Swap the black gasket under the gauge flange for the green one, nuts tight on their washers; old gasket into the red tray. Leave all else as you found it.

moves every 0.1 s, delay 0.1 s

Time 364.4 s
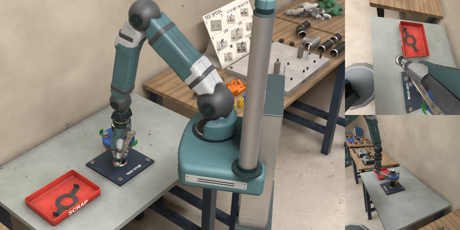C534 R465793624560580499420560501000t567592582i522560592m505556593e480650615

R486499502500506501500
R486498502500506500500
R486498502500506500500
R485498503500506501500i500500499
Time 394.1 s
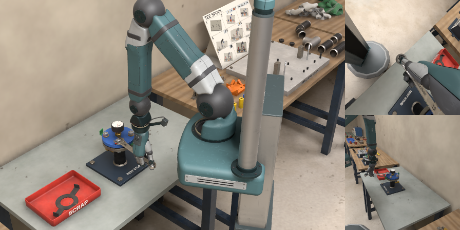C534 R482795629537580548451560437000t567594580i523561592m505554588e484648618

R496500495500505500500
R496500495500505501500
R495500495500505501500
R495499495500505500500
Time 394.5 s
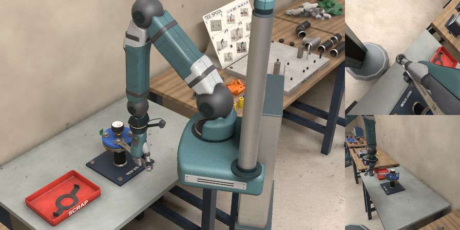C534 R480795627540580545447560440000t567594581i523561592m505554588e483648616

R495499495500505500500
R495499495500505501500
R495499495500505501500
R495499495500505500500
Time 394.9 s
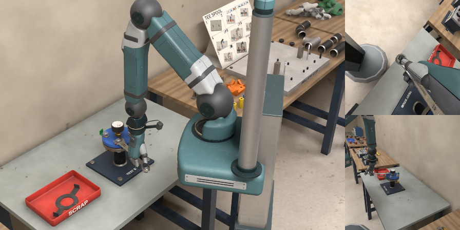C534 R479795625543580542443560444000t567593581i523561592m505554588e482648615

R494499495500505500500
R494499495500505500500
R494499495500505501500
R495499496500505501500
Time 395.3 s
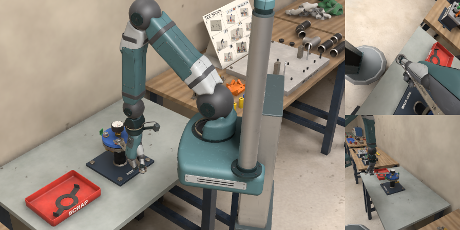C534 R477795623546580539440560448000t567593581i523561592m505554588e481649613

R494499496500505500500
R494499496500505500500
R493500495500505501500
R493500495500505501500
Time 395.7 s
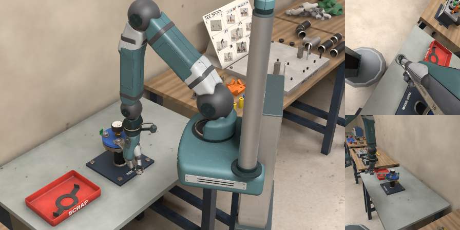C534 R476795621548580536437560452000t567593581i523561592m505554588e480649612

R493499496500505500500
R494499496500505500500
R493499496500505501500
R493499496500505501500
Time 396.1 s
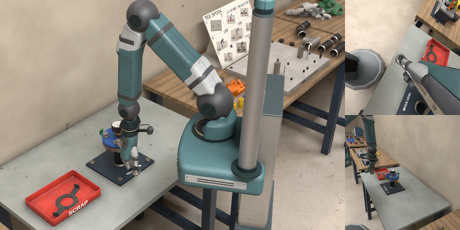C534 R474795620550580533434560456000t567593581i523561592m505554588e479649611

R493499496500505500500
R493499496500505500500
R493499496500505501500
R493499496500505501500
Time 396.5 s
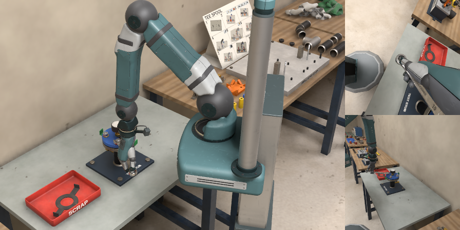C534 R472795618552580530431560460000t567593581i523561592m505554588e478649610

R492499497500505500500
R492499497500505500500
R492499497500505501500
R492499497500505501500
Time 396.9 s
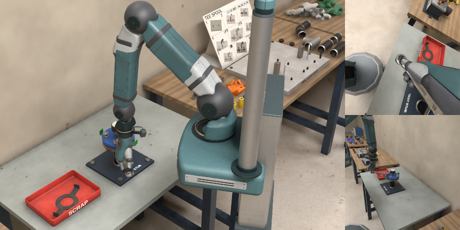C534 R470795617554580526429560465000t567593581i523561592m505554588e477650609

R492499497500505501500
R492499497500506500500
R491499497500506500500
R491499497500505501500
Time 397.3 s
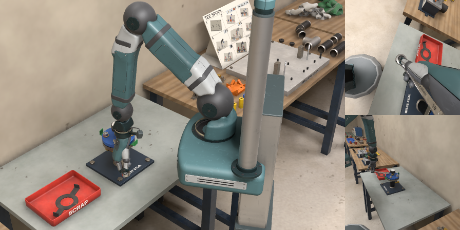C534 R468795616556580523426560470000t567593581i523561592m505554588e477650608

R491499497500505501500
R491499497500505501500
R491499498500505500500
R491499498500505500500
